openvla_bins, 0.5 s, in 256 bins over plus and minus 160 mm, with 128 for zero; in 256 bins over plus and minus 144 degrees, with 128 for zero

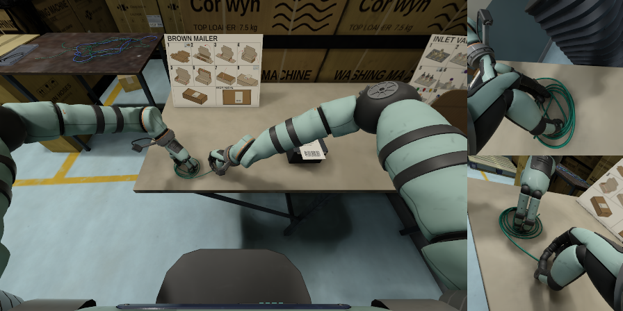R -72 52 617, -27 71 65, -56 -67 50, 0, tips 15 32 91, 16 43 92, 5 38 55. L -177 41 620, 1 60 80, -90 -35 27, 41, tips 13 -12 104, 18 -66 106, 4 -66 105. Base. Head 0 49. Camera 1414, 0 -60 -80

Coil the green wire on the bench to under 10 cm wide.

154 126 121 124 124 139 0 128 128 128 128 128 128 128 128 128 131 129 128 128 100 91 151 128 128 129 127 129 127 128 128 128 128 128 128 128 128
